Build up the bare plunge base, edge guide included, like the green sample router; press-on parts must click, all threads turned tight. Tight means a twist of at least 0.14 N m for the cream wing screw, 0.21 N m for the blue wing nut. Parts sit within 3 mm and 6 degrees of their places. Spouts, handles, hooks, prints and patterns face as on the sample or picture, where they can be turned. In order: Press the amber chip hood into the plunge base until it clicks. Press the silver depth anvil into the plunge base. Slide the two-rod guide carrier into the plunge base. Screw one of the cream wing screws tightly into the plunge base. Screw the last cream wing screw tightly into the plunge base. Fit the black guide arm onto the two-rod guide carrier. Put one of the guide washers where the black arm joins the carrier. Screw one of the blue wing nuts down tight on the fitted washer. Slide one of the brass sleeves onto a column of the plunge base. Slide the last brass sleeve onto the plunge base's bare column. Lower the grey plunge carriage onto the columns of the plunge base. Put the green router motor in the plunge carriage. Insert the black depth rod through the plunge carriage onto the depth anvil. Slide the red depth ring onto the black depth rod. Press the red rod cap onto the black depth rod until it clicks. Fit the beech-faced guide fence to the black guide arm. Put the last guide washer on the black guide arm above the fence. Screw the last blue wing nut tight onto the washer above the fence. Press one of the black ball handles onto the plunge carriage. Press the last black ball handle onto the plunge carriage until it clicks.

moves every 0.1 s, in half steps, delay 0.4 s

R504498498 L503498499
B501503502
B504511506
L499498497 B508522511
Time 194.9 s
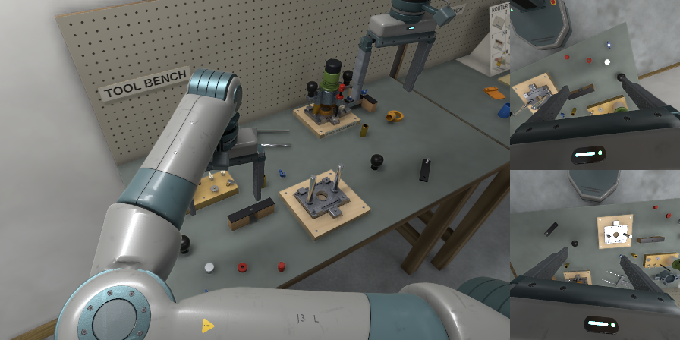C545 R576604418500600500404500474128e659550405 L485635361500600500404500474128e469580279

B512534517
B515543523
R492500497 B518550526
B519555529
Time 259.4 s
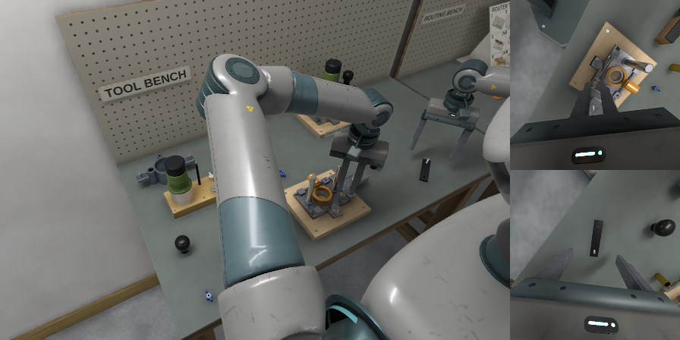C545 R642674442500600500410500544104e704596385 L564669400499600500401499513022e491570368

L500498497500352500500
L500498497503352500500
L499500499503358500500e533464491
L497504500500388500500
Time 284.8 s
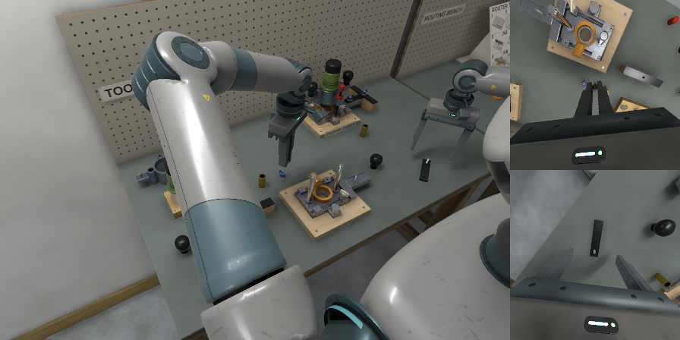C545 R642674442500600500410500544104e704596385 L528660418500600500450500413012e477558361

L565546494501488499500e543550526
L531552496e518556522
L513546496
L503530497
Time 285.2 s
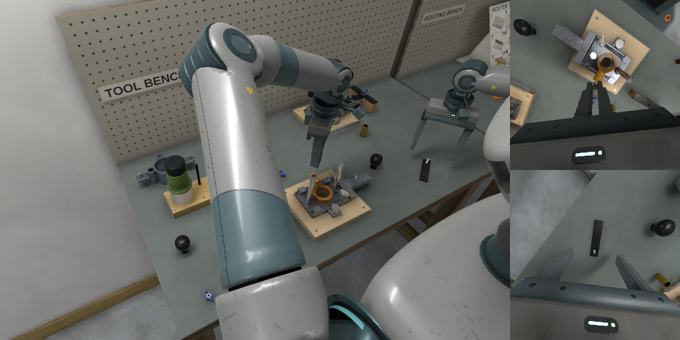C545 R642674442500600500410500544104e704595385 L549661417500600500464500407012e493559365

hold
hold
hold
hold
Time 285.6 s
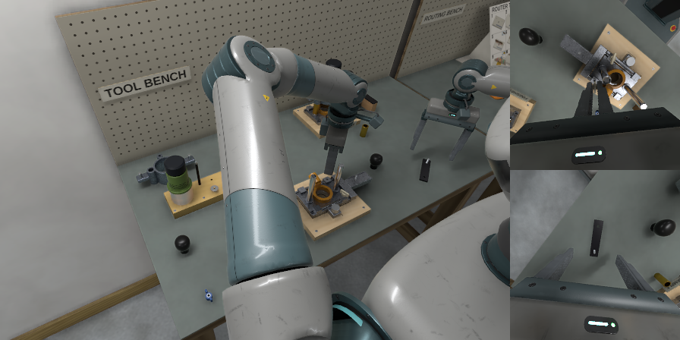C545 R642674442500600500410500544104e703595385 L555668417501600500467500406012e495565368

hold
L497500497500498500500
L499504499
L499510499e500522506
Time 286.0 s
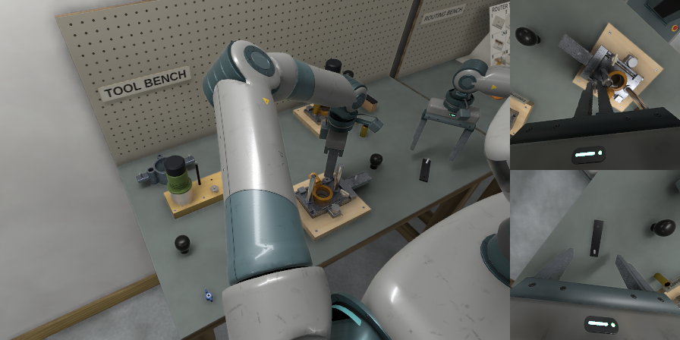C545 R642674442500600500410500544104e704595385 L556670417501600500467500406012e495566368

L500512497e498526507
L500510497e494532508
L499508499e495528507
L499508499e497524506
hold
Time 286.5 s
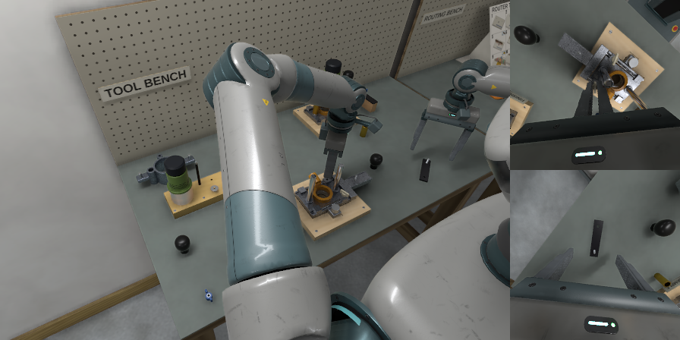C545 R642674442500600500410500544104e704595385 L556672417501600500468500405012e495568368

L500504497
L500498497
hold
hold
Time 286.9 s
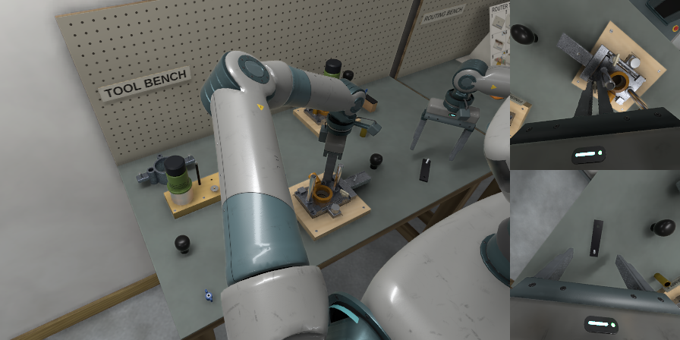C545 R642674442500600500410500544104e704595385 L555674417500600500468500405012e493571369

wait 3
L500498497500548500500
L500498497500596500500e493526504
L499498496500634500500
L499498496500648500500
L500498497500652500500e490534504
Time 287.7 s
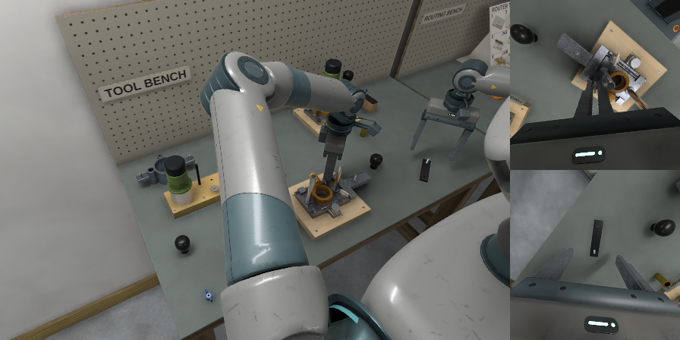C545 R642674442500600500410500544104e704595385 L555674417500600500467500406012e493571369

L500498497500654500500
L500498497500654500500
L500498497500656500500e494528503
L500498497501656499500
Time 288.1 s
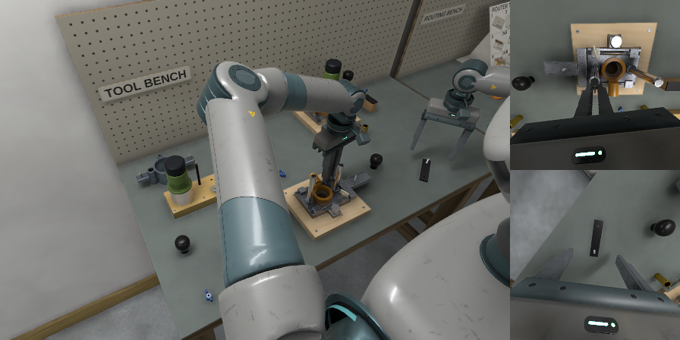C545 R642674442500600500410500544104e704596385 L555674417500600500408500460012e490577370

L500498497501656499500
L500498497501654499500e497522503
L500498497501654499500
L500498497501652499500
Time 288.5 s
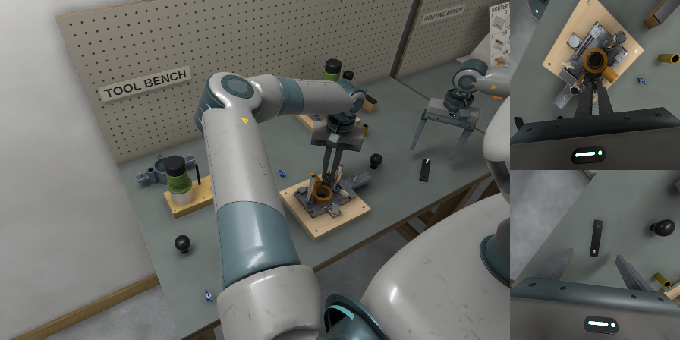C545 R642674442500600500410500544104e704595385 L555674417500600500411500545012e488581370

L500498497501650499500e496522501
L500498497501648499500
L500498497501648499500
L499498496501648499500e500520503
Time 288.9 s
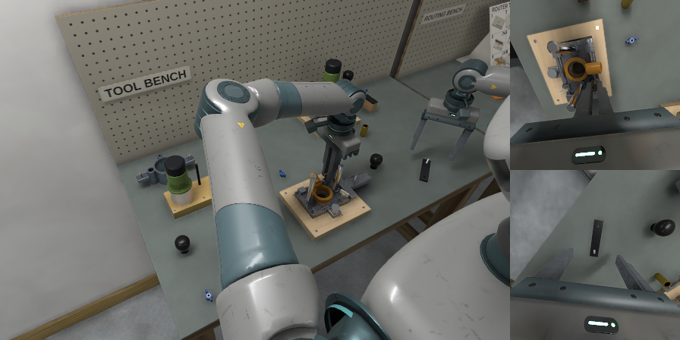C545 R642674442500600500410500544104e704595385 L555674417500600500466500594012e488584370

L499498496501648499500
L499498496500648500500e501516501
L499498496500646500500
L499498496500646500500e501516501
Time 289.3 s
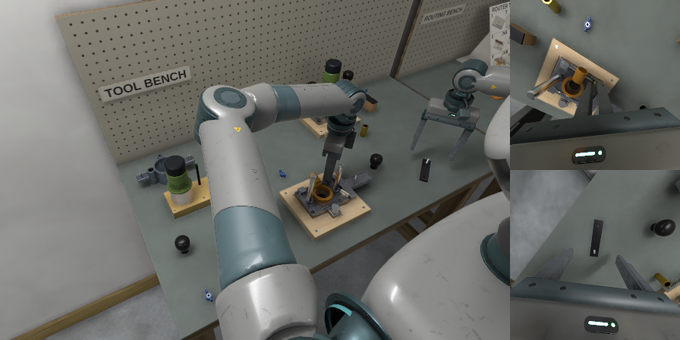C545 R642674442500600500410500544104e704595385 L555674417500600500547500588012e487587370

L499498496499648499500
L499498496499648499500e500512500
L499498496500648500500
L499498496500626500500
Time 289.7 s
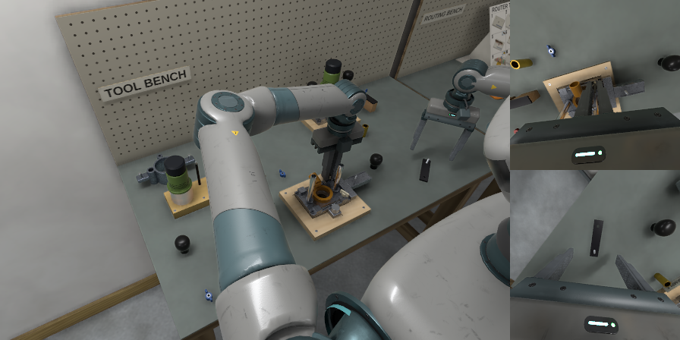C545 R642674442500600500410500544104e704595385 L555674417500600500599500515012e486590370

L499498496500582500500
hold
L499498496500514500500
hold
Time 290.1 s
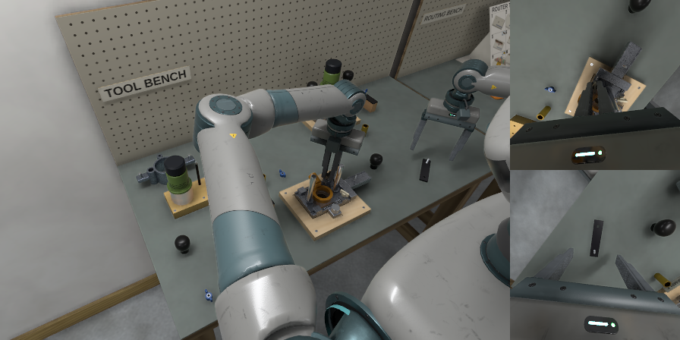C545 R642674442500600500410500544104e704595385 L555674417500600500584500445012e485591370

hold
L499498496500494500510e507494502
L499496496500486500500
L500482497500482500500
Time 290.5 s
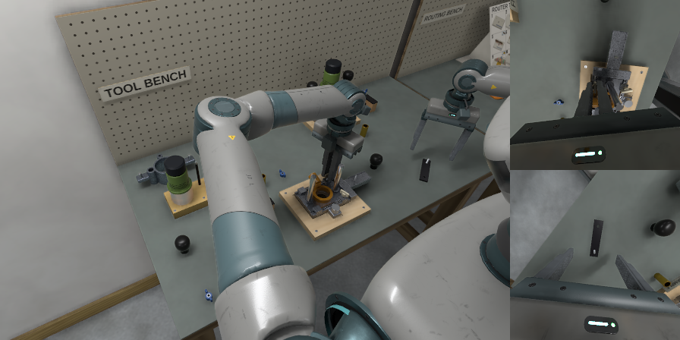C545 R642674442500600500410500544104e704595385 L555674417500600500567500426012e485592370

L500468500499482499500
L499466501499474499500
L497472503499458501500
L496484501499424501500
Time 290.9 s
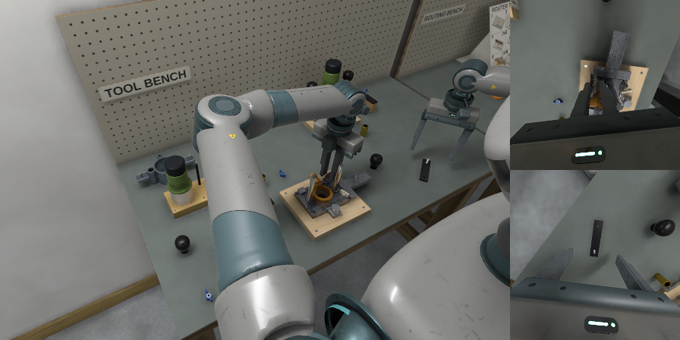C545 R642674442500600500410500544104e704595385 L555673417500600500571500429022e485591370

L499492501500390500500e510488502
L499496499500366500500e510484502
L499496499501356501500
L499496496501352501500
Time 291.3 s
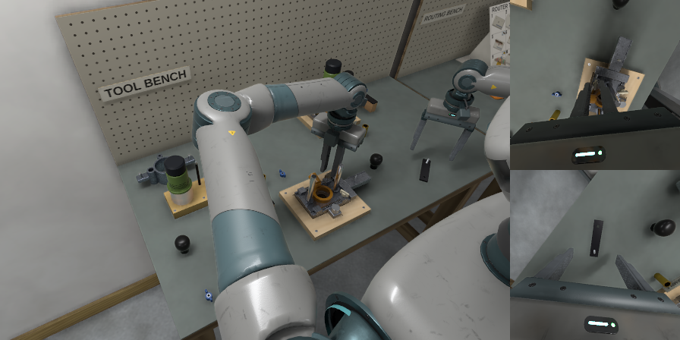C545 R642674442500600500410500544104e704595385 L555669418500600499585500447022e486589370

L500498497501350501500e508488500
L500498497500348500500
L499498499500348500500e513484502
L500498497500348500500
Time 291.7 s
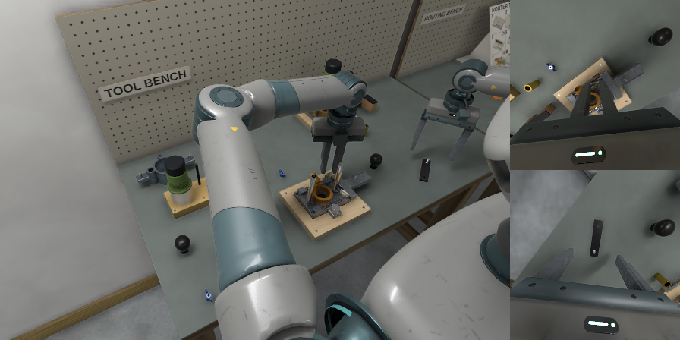C545 R642674442500600500410500544104e704595385 L555668418500600499599500511022e486586370

L499498496500350500500e511480500
L499498496500350500500
L497498497500350500500
L499498499500350500500e514480501
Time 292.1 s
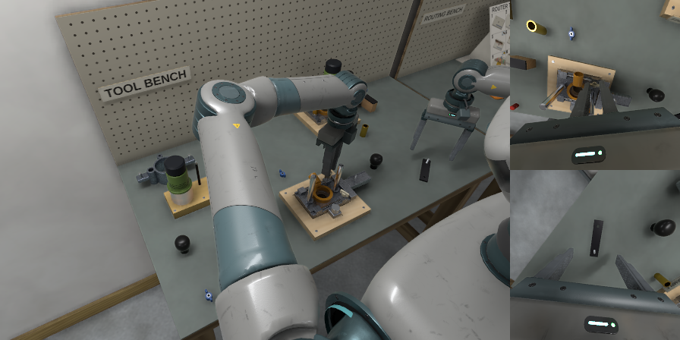C545 R642674442500600500410500544104e704595385 L555668418500600500557500582022e486584370

L499498499500350500500
L500496497500348500500
L500496497500348500500e520476501
L499498496499348501500
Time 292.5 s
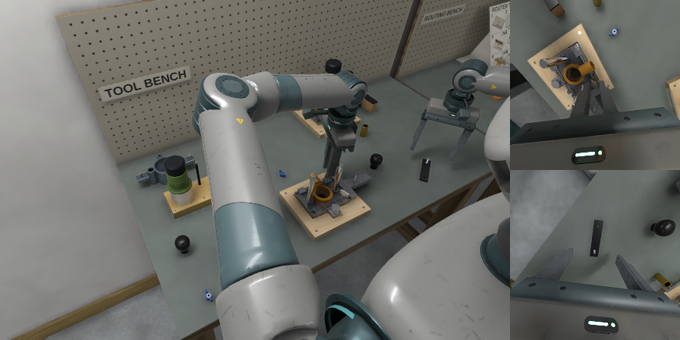C545 R642674442500600500410500544104e704595385 L555669418500600500467500594022e488580370

L499498499500350500500e521472499
L499498496500350500500
L499498496500350500500e521468497
L499498496500350500500
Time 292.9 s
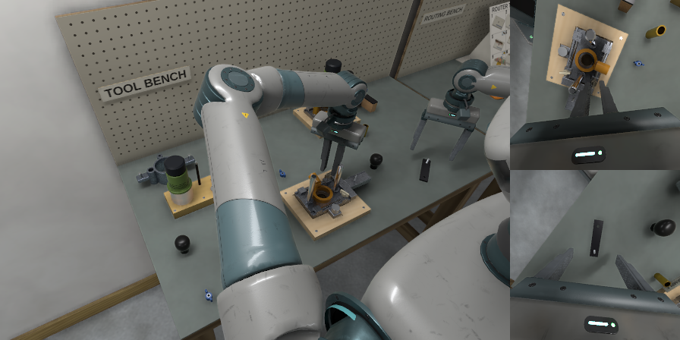C545 R642674442500600500410500544104e704595385 L555669418500600500411500546022e489577369

L500498497500350500500
L500496497500348500500e528468495
L500498497500348500500
L499496499500350500500
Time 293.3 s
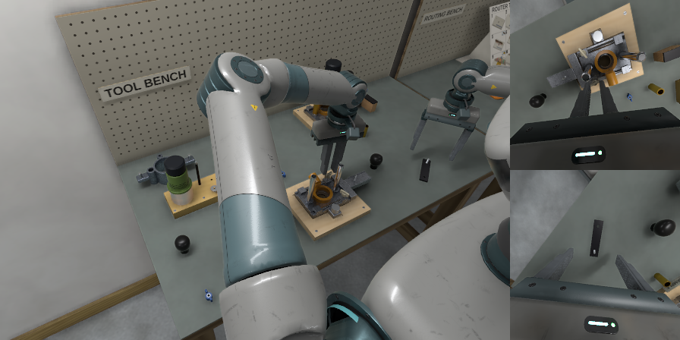C545 R642674442500600500410500544104e704595385 L555669418500600500407500464022e492571369

L497498497500356500500e536466494
L499506496500388500500
L502512493500424500500
L502512493500460500500
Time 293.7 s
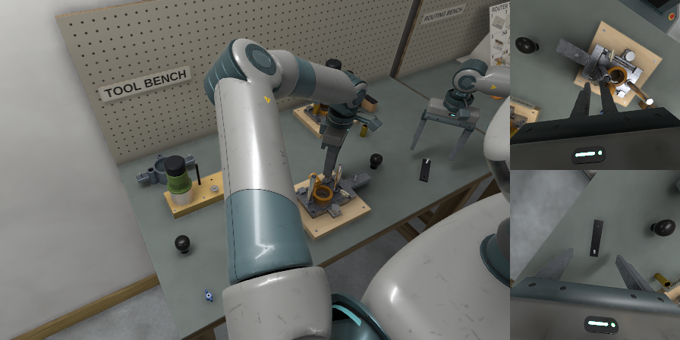C545 R642674442500600500410501544104e704595385 L555669418500600499465500406022e495566368

hold
hold
hold
hold
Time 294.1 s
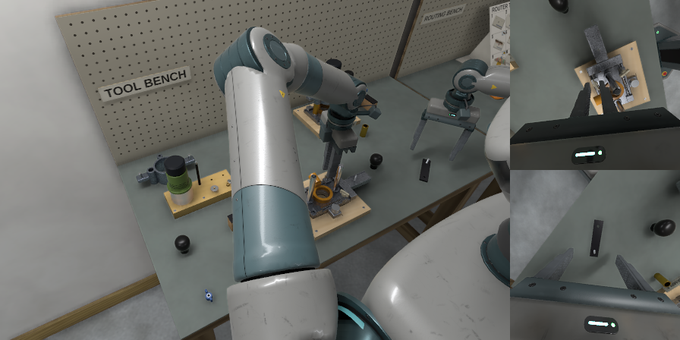C545 R642674442500600500410500544104e704595385 L555670417500600499527499404022e500561367

L500498497500510500478
L500498497500526500500
L500498497500566500500e470542509
L500498497501606499500
L499498499501636499500
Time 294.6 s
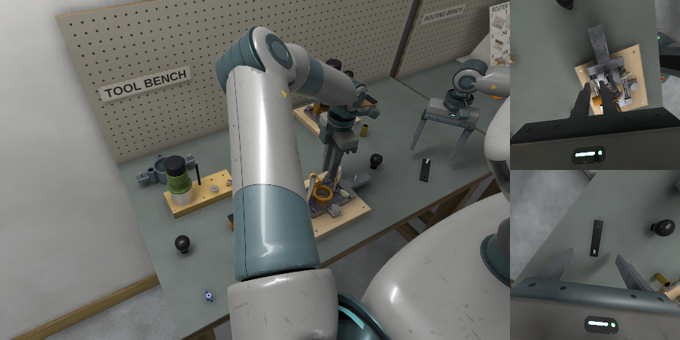C545 R642674442500600500410500544104e704595385 L555671417500600499529499404022e501561367

L499498499501648499500e471550510
L499498499500652500500
L499498499500654500500
L500498497499654499500e486538505
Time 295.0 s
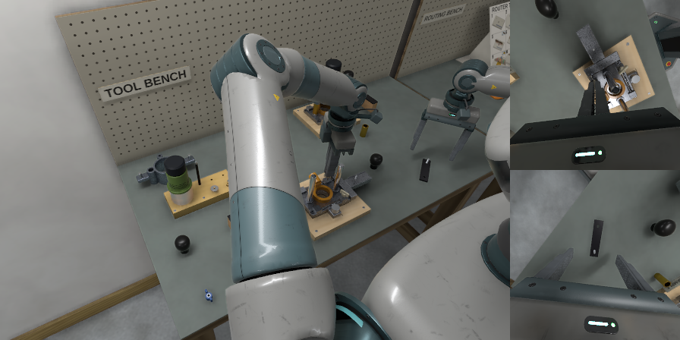C545 R642674442500600500410500544104e704595385 L556671417500600499490499400004e495567368

L501498499500654497500
L501498499500654497500
L501498499499656499500e490536504
L501498499499656499500
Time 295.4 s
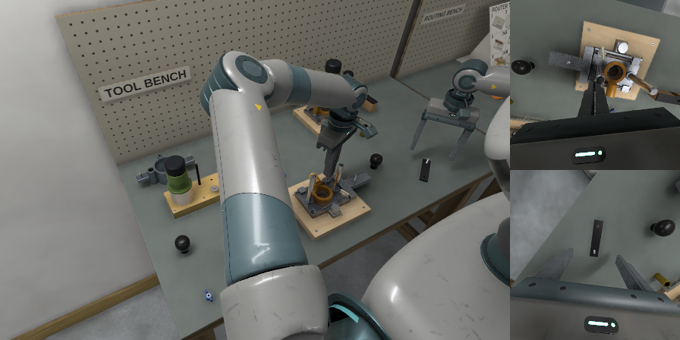C545 R642674442500600500410500544104e704595385 L555671417499600500418499442004e492573369

L502498496499656499500e496530504
L502498496499654499500
L502498496499654499500e497526503
L502498496499654499500
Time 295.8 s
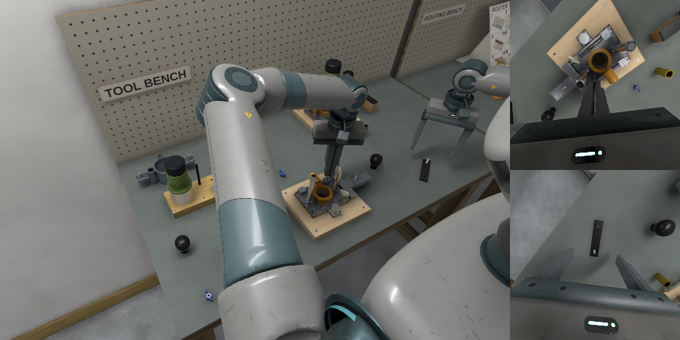C545 R642674442500600500410500544104e704595385 L556671417500600500403500525004e489578370

L500498494499654499500
L500498494499656499500e500522503
L502498493499656499500
L502498493499654499500
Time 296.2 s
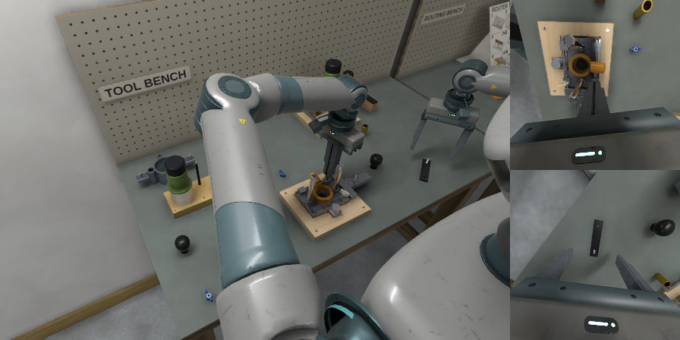C545 R642674442500600500410500544104e704595385 L556671418500600500457500590004e488582370

L502498493499650499500e497518500
L500498494499648499500
L499498496499648499500
L499498496499648499500e497520500
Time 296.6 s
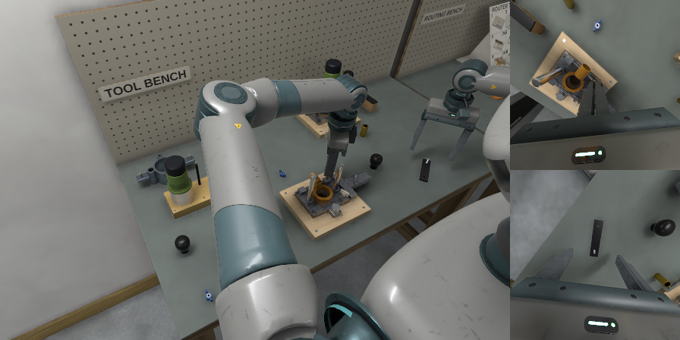C545 R642674442500600500410500544104e704595385 L556671417500600500542500591004e487586370

L499498496499648499500
L499498496499648499500e500512500
L497498494499646499500
L497498494499618499500
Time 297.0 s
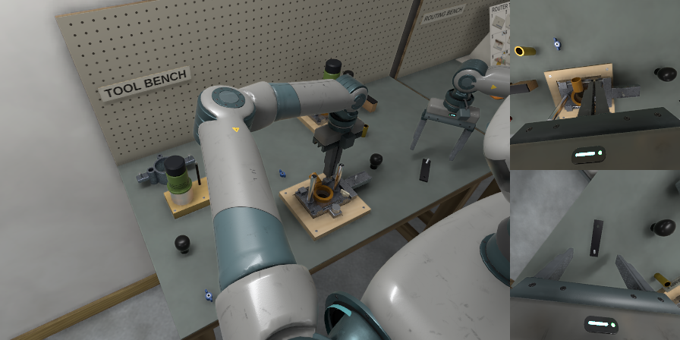C545 R642674442500600500410500544104e704595385 L556671417500600500595500530004e486588370

L499498496499574499500
L499498496
hold
hold
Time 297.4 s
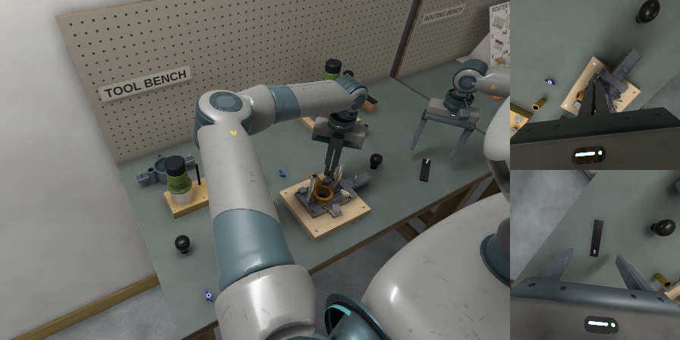C545 R642674442500600500410500544104e704595385 L556671417500600500591500459004e486589370

hold
L499498496500492500518
L499496496500480500500
L497490500500456500500e511488503
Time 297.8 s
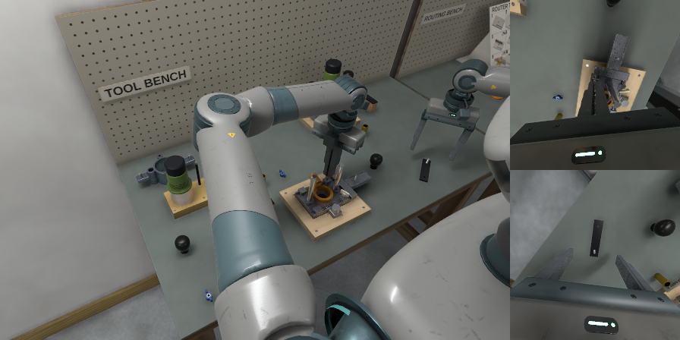C545 R642674442500600500410500544104e704595385 L556671417500600500573500432004e485591370

L497484503499432501500
L498484504499402501500
L500490500500378500500
L499494499501362501500e510488502
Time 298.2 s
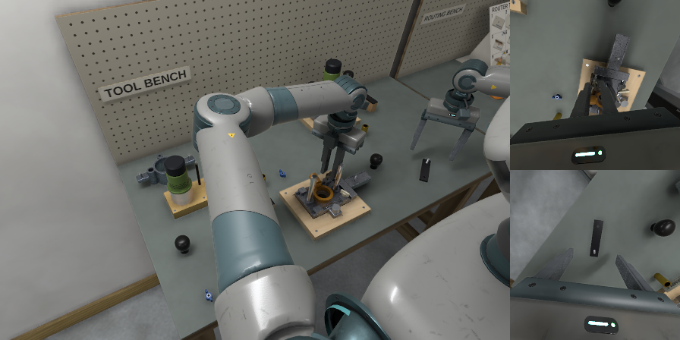C545 R642674442500600500410500544104e704595385 L555671417500600500577500437022e485590370

L497496497501356501500
L497496497501354501500
L500498497500354500500e510490502
L500498497500354500500
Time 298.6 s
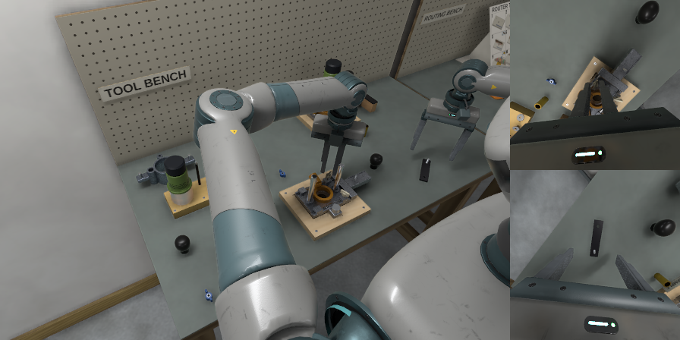C545 R642674442500600500410500544104e704595385 L555669418500600499597500477022e486588370

L500498497500354500500e511480500
L500498497501354501500
L500498497501354501500
L499498496501354501500e511484500
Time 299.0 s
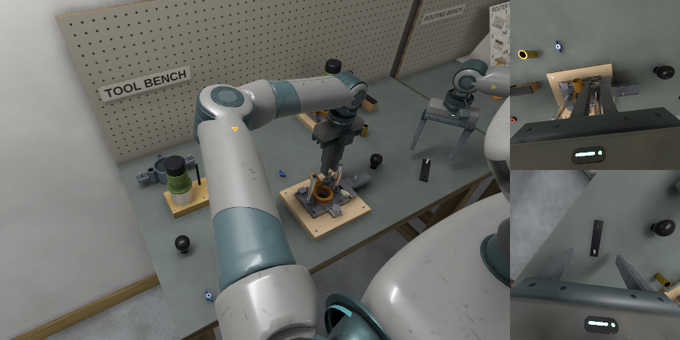C545 R642674442500600500410500544104e704595385 L555669418500600499577501563022e486585370

L497498497500354500500
L497496497500354500500e510480499
L500500497500358500500
L500506494500388500500
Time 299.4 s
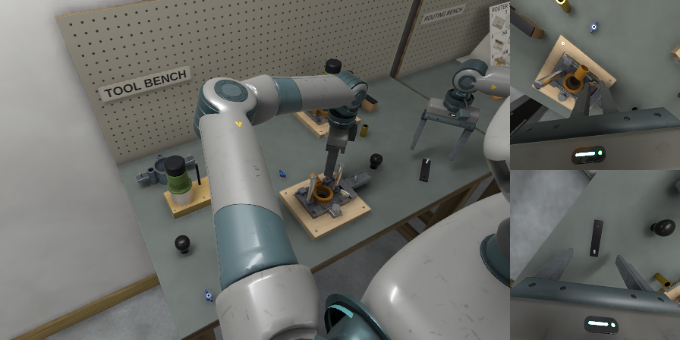C545 R642674442500600500410500544104e704595385 L555669418500600500516500599022e487583370

L502512493500426500500
L502510493500462500500
hold
hold
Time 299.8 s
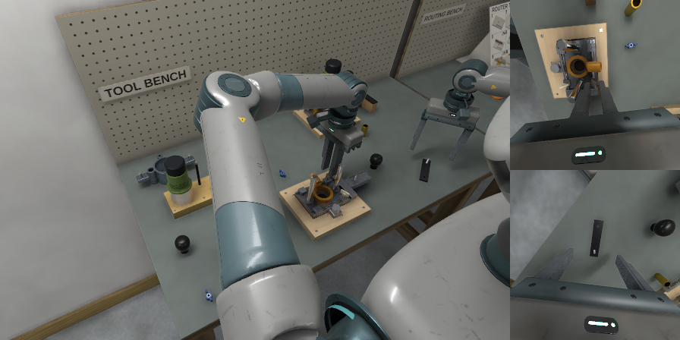C545 R642674442500600500410500544104e704595385 L555669418500600499439500579022e488580370

hold
hold
L500498497500510500478
L500498497500526500500e507502502
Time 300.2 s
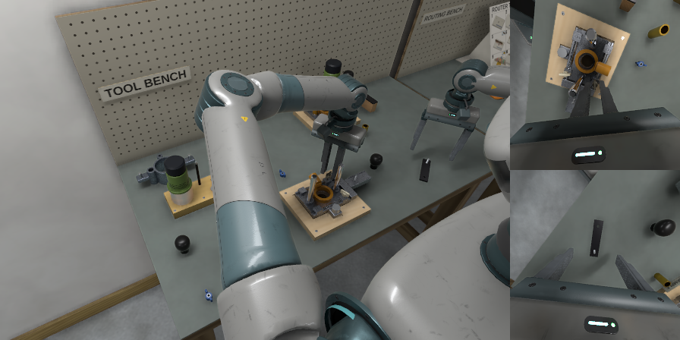C545 R642674442500600500410500544104e704595385 L556671417500600499416500555022e489580370

L500498497500564500500
L499498496501602499500
L499498496501630499500e494524503
L499498496500642500500
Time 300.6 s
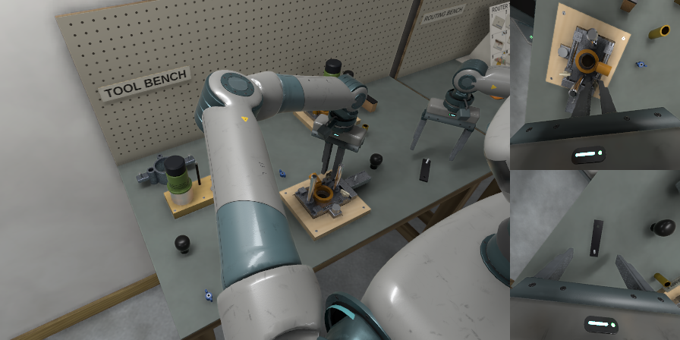C545 R642674442500600500410500544104e704595385 L556671417500600499418500557004e489580370

L499498496500646500500e496522501
L499498496499648499500
L499498496499650499500e500520503
L499500496499650499500
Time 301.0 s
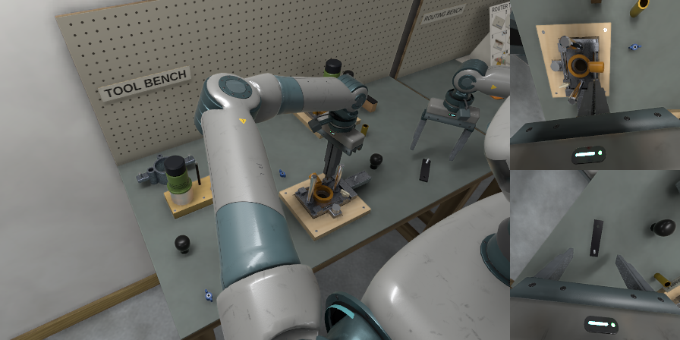C545 R642674442500600500410501544104e704595385 L556671417499600500460500592004e488582370

L499498496499650499500e499520501
L499498496499648499500
L499498496499648499500e503518503
L499498496499648499500
